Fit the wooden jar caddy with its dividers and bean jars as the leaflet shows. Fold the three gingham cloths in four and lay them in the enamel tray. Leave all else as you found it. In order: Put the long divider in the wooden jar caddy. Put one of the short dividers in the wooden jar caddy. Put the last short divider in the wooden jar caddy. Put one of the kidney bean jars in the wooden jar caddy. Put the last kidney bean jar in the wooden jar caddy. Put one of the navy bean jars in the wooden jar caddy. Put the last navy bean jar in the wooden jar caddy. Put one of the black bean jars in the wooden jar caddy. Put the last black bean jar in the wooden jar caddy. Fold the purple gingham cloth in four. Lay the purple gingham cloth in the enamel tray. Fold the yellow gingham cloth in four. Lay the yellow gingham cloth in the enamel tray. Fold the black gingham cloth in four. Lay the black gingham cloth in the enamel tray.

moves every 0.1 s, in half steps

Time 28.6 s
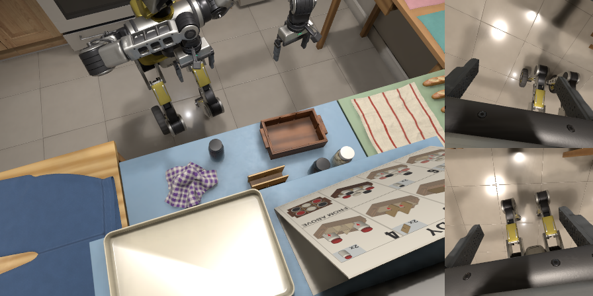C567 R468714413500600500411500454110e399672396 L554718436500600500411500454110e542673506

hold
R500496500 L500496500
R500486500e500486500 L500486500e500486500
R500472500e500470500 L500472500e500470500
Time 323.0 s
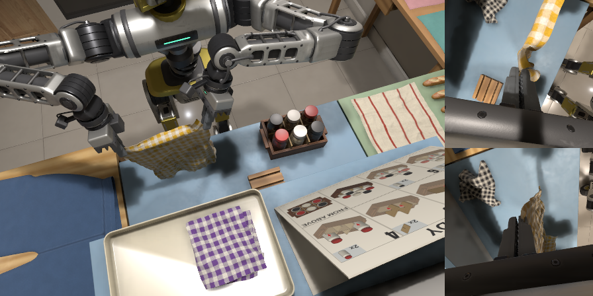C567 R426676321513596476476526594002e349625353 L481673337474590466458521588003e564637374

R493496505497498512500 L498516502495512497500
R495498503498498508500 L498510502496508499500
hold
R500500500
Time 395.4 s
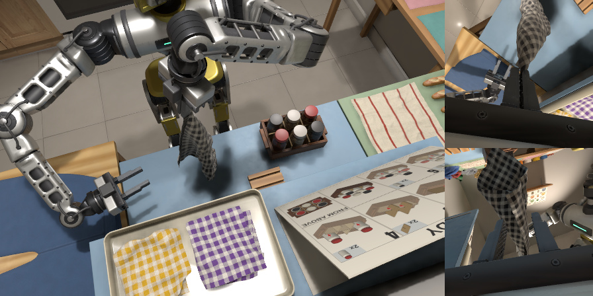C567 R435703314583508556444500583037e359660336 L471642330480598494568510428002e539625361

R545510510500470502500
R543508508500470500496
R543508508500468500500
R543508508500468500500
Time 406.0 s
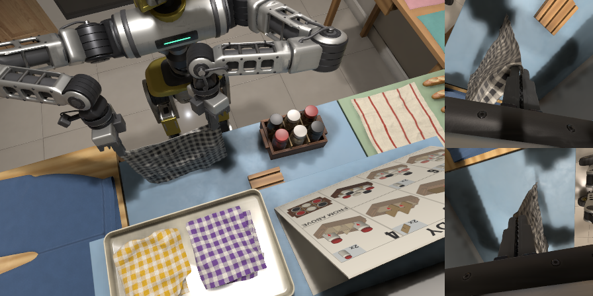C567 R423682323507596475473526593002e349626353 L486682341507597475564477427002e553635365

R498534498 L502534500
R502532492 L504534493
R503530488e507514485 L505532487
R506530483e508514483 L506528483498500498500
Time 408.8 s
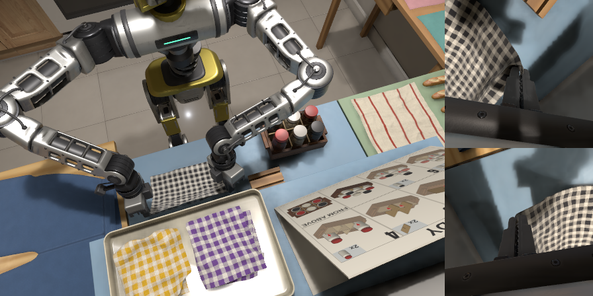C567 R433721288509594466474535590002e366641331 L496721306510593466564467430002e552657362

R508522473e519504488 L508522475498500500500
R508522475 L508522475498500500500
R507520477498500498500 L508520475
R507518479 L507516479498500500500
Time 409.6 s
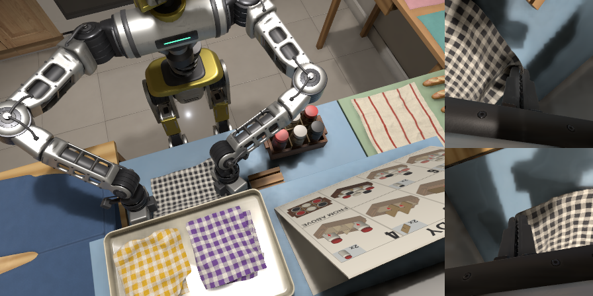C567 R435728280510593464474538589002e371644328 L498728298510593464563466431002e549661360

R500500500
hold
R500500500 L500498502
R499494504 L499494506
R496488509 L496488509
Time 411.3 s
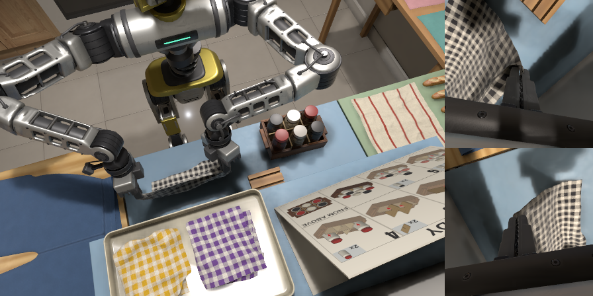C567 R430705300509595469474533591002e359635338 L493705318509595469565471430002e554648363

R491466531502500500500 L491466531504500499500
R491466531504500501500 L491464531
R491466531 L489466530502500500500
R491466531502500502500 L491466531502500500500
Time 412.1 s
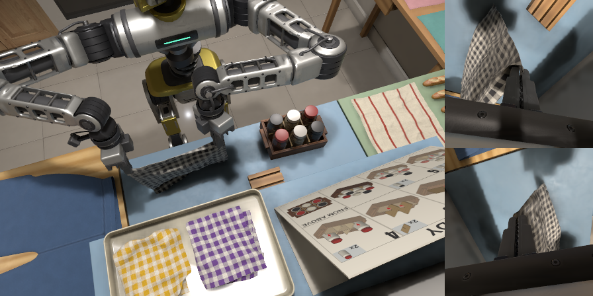C567 R426690314508596472474529592002e352631346 L489689332508596472565474428002e554640365

R491464531504500501500 L491464531
R491464531 L491464531504500501500
R491464531504500501500 L491464531
R491466531504500501500e494486517 L489466530504500501500
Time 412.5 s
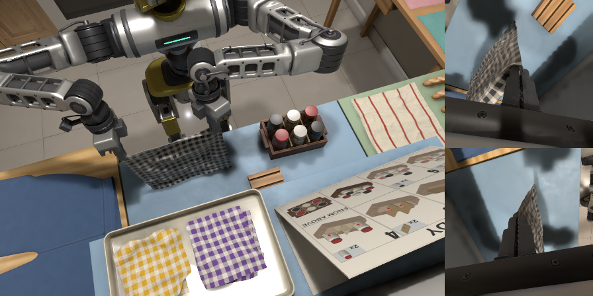C567 R424681321507596474474527593002e349630349 L487681339508596475565476428002e553635365

R492464529504500501500 L492464529504500501500
R492464529504500501500 L492464529504500501500
R492468527504500501500 L492468529504500501500
R493472523503500503500 L492472525504500501500
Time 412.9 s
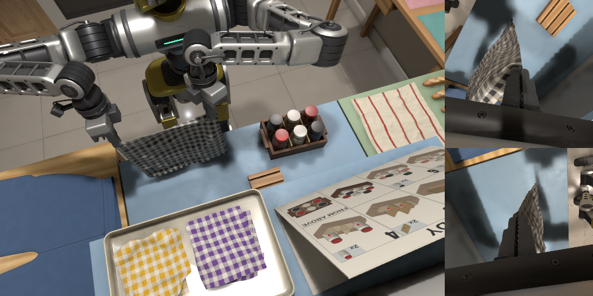C567 R422674327507597477473524593002e348628353 L485674346507597477565479427002e552631366

R496478518 L494478517e497480505
R497484512502500500500 L497484512502500500500
R496492507 L499492506
hold
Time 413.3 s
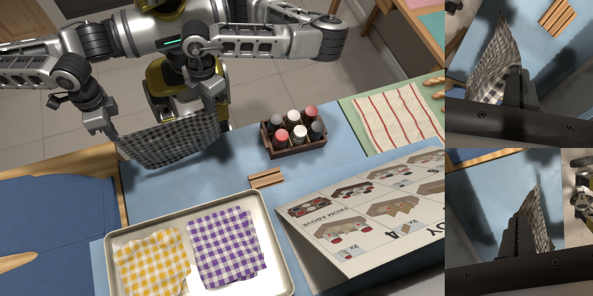C567 R421671330506597478473523594002e347627354 L484671348507597478565480427002e552628367

hold
hold
hold
hold
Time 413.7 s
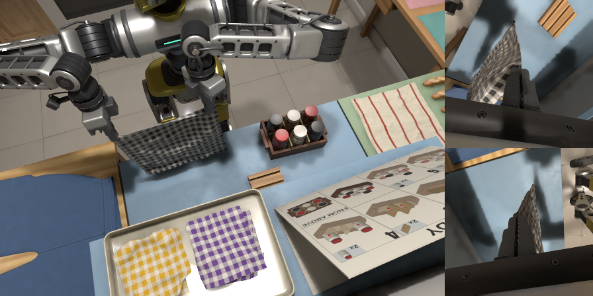C567 R421671330506597478473523594002e347627354 L484671348507597478565479427002e552628367

hold
hold
hold
hold
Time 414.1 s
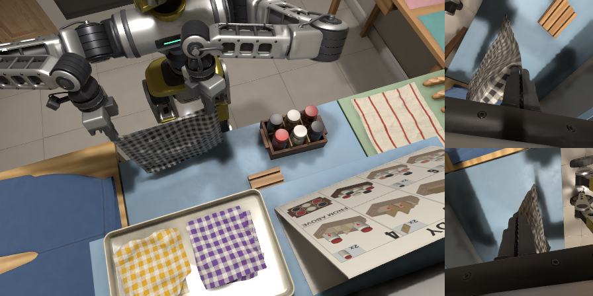C567 R421671330506597478473523594002e347627354 L484671348507597478565479427002e552628367

hold
hold
hold
hold
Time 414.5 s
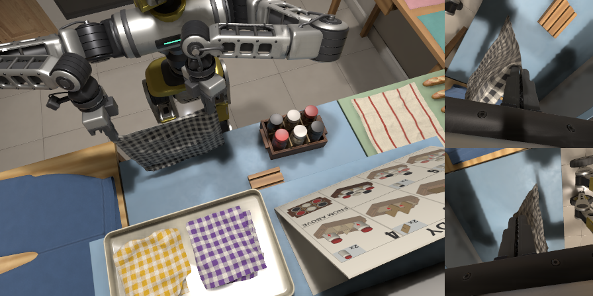C567 R421671330506597478473523594002e347627354 L484671348507597478565479427002e552628367

hold
hold
hold
hold
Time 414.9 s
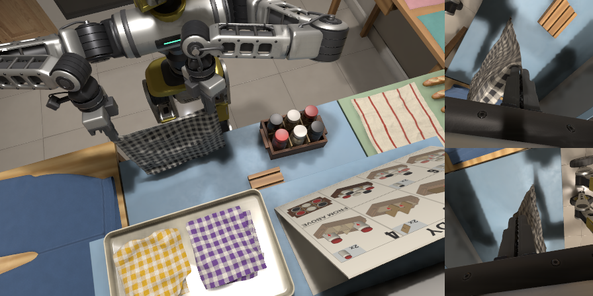C567 R421671330506597478473523594002e347627354 L484671348507597478565479427002e552628367

hold
hold
hold
hold
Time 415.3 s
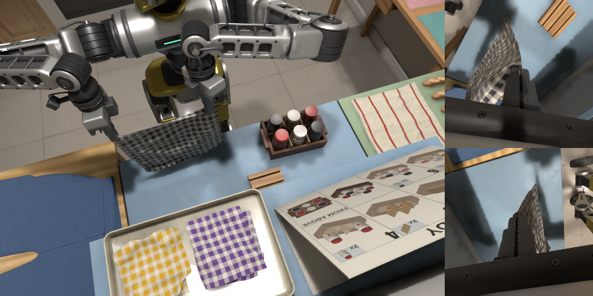C567 R421671330506597478473523594002e347627354 L484671348507597478565479427002e552628367

hold
hold
hold
hold
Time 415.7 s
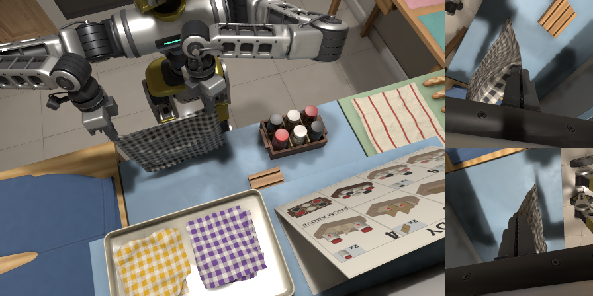C567 R421671330506597478473523594002e347627354 L484671348507597478565479427002e552628367

hold
hold
hold
hold
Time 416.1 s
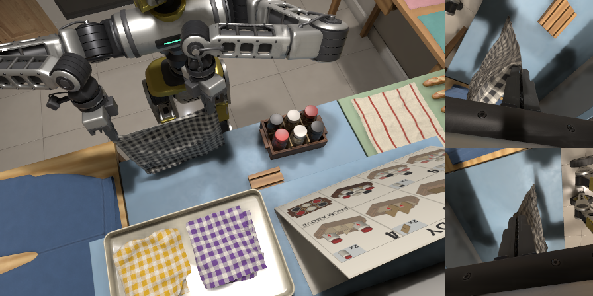C567 R421671330506597478473523594002e347627354 L484671348507597478565479427002e552628367

hold
hold
hold
hold
R500506500 L500506500
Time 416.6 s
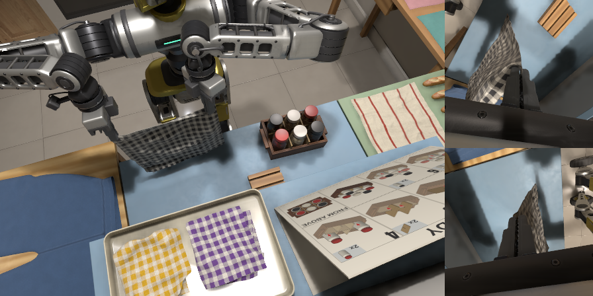C567 R421671330506597478473523594002e347627354 L484671348507597478565479427002e552628367

R500512498 L500514500
R500522498 L500522498
R501528496498500500500 L501528496498500500500
R502532492 L502532492
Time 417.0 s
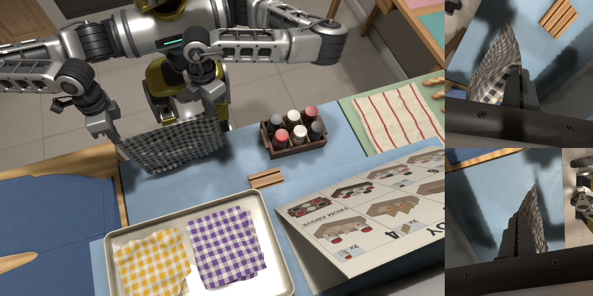C567 R421675329506597478473523593002e347629353 L484675347507597478565479427002e552630366

R505534489498500498500 L505534489498502500500
R506532483 L506534483
R507530479498500500500 L507530479498500500500
R508528475 L508528475
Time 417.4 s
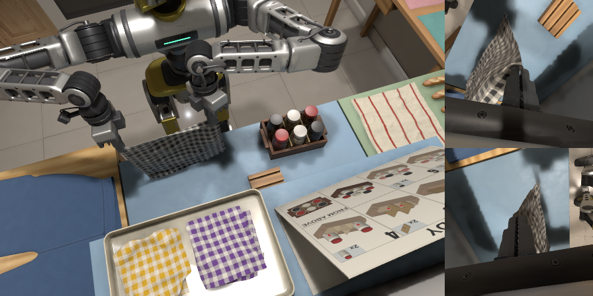C567 R423683326507597477473524593002e348631351 L485683344507597477565478427002e553635365

R506526473e508498490 L508526473498500500500
R508526473498500500500 L508526473
R508524473 L508526473498500502500
R508526475 L508526473
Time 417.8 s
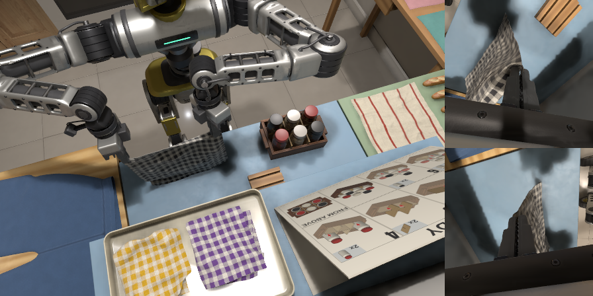C567 R424689319507597476473525593002e350631348 L487689338507597476565477427002e554639365

R508526475498500500500 L508526473498500500500
R506526473 L508526473
R508526473497500497500 L508524473498498500500
R508526473 L508524473496498499500
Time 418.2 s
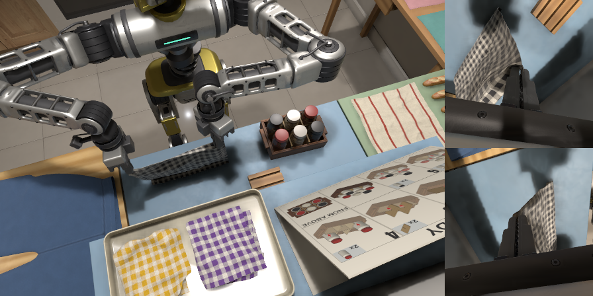C567 R426695314508596474473527593002e352633345 L489694332507596475565476428002e555643364

R508524473498500500500 L508526473
R508524471 L508526473498500500500
R508526473498500500500 L508526473
R508526473e513500487 L506524473498498500500
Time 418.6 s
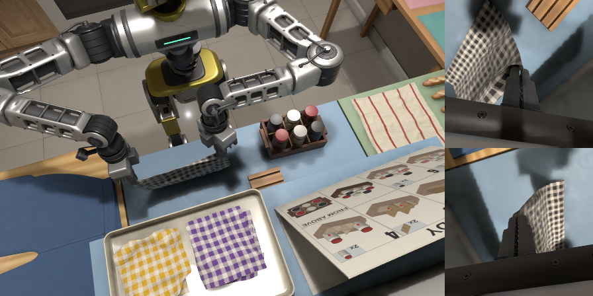C567 R428700307508596473473528592002e355634341 L491700326508596473565475429002e555646364

R506524473496500499500 L506526473496498499500
R508526473 L508526473
R508526473496502499500 L508524473496500499500
R508526473 L508526473
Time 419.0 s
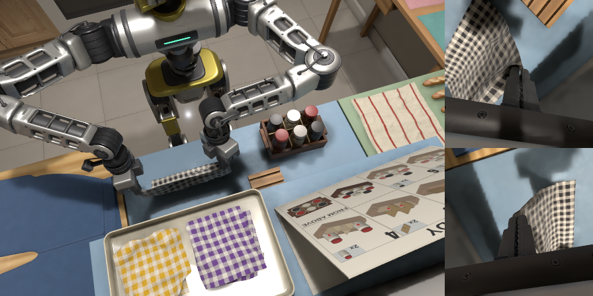C567 R429706301508595471474530592002e359635338 L492706319508595471566473430002e554649363

R508524473496500499500 L508526473498498500500
R508524473 L508524471496498501500
R508526473498500500500 L508526473e495504497
R508526473497500497500 L510526474496500499500e497504497
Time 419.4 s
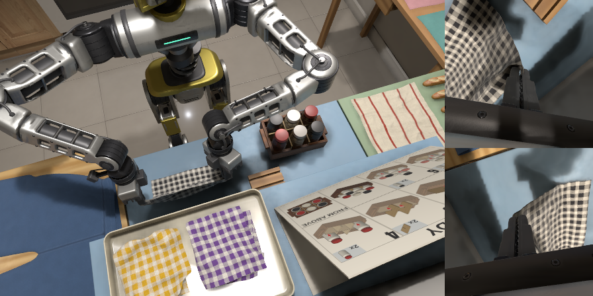C567 R431712295508595470474532591002e362637335 L494712313508595469567472431002e553652363

R506524473 L508524471e495512495
R508524473496500499500 L508526473498498500500
R508526473 L508526473
R508526473498500500500 L508524473496500499500
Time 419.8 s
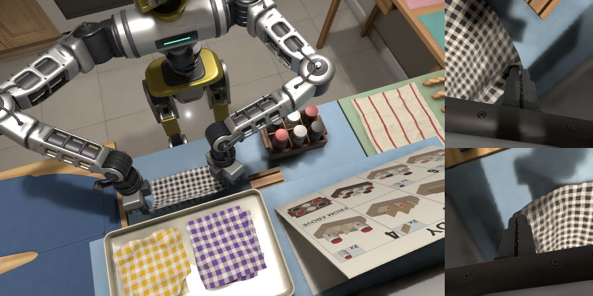C567 R433718289509594467474534591002e365639332 L496718307509594468567470432002e552655362

R508526473496500499500e517508487 L508524473496500499500
R508526473496500499500e521506486 L508526473496498499500
R508524473 L508526473
R508524475498500498500 L506524475
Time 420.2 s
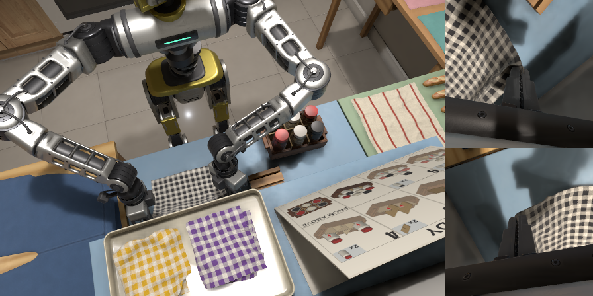C567 R435724283510594466474535590002e370641329 L498723301510593465567468433002e550658361

R507520477496500499500 L505520479498498502500
R504514482 L505514485
R503508488498500500500 L505510489498500500500
R501506494 L501506494
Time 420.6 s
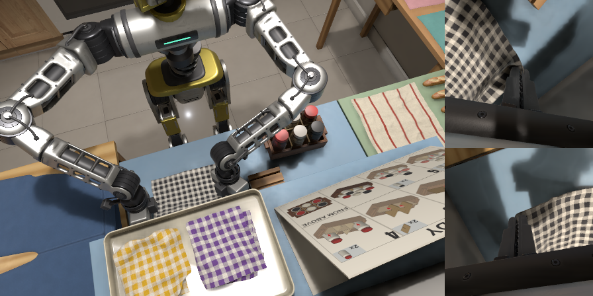C567 R436727279510593464474537589002e372644327 L499727297510593464568468434002e549660360

R500502498
hold
hold
hold
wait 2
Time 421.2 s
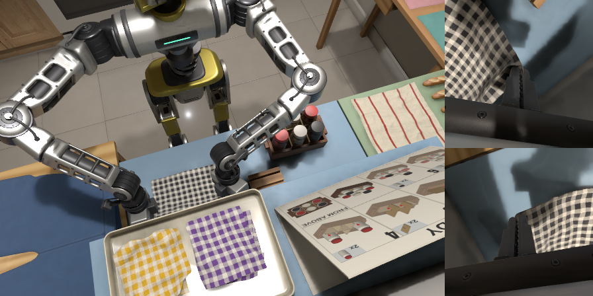C567 R436727279510593464475537589002e373644327 L499727297510593464568467434002e549660360

R499494506 L499494504
R497488512 L498488510
R494482519502500500500 L494480519
R493476523 L492476525502502498500
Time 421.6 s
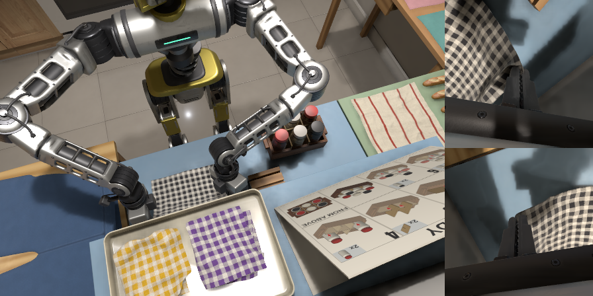C567 R435724282510593465474537590002e371642328 L498724300510593464568467434002e550659360

R492470527502500500500 L494470527
R491468531 L492468529502500500500
R491468533502500500500 L491468531502502500500
R491468533504500501500 L491468531504502501500
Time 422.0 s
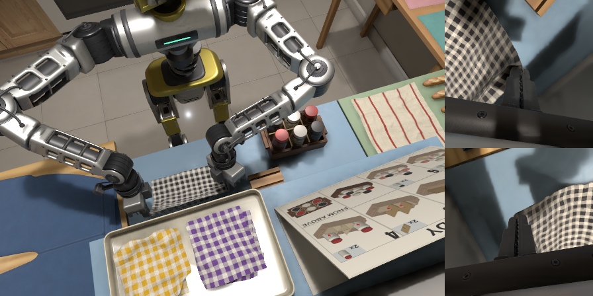C567 R433717289510594466474535590002e366639332 L496717307510593466567468432002e552655362

R491468531 L491468531
R491466531502500500500 L491466531502500498500
R491466533e484482517 L491468533502502498500
R491468531502500500500 L491468533
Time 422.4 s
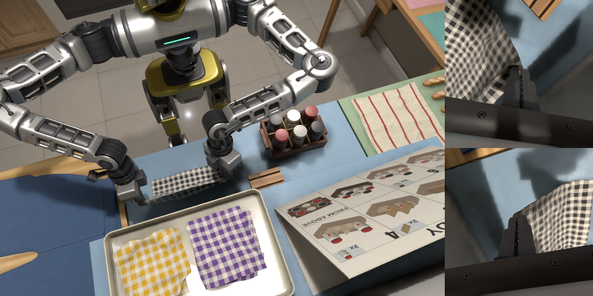C567 R431709296510594467474534590002e361636336 L494710314509594467566469431002e553651363

R491468531504500501500 L491468531504502501500
R489468532 L491468531
R491468531503500503500 L491468533504500499500
R491468533505500503500 L491468533504500501500
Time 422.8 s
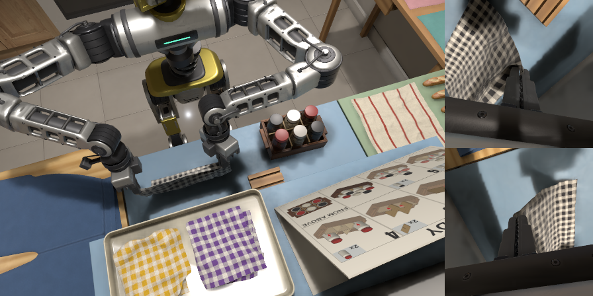C567 R429702303508595470474531591002e357634340 L492702321509595470566472430002e554647363

R491468533506500501500 L491468533506500501500
R491468533504500501500 L491468533506500501500
R491468533504500501500 L489468532504502501500
R491468531506500501500 L491468533504502501500
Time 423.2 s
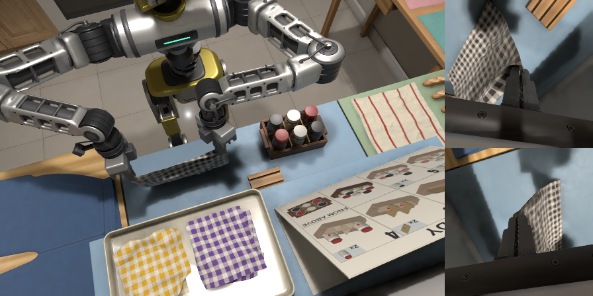C567 R427695310508596473473528592002e354633343 L490695328508596473565475429002e555643364

R491468531506500501500 L491470533506500501500
R491470533 L491468531506500501500
R489470532504500501500e490488518 L491468533506502501500
R489468532505500503500 L490470535
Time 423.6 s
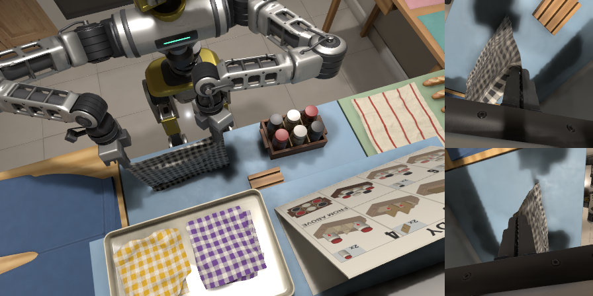C567 R424688318507597477473524593002e351631347 L488688336506597477565478427002e554640365

R490470535505500503500 L490472535504500501500
R490474537506500501500 L490474537506500499500
R487478538508500502500 L487476538508500502500
R487480540508500502500 L487478540508500502500e495480503
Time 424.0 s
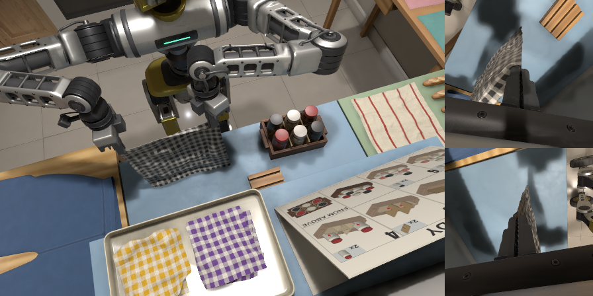C567 R422682326506598481473520594002e349630350 L485682344505598481565482426002e553636365

R489482543507502504500 L489482543508500502500
R488486544507502504500 L488488544508500502500
R489496541508500502500 L487496540510500502500
R488504536510500502500 L488504536510500502500
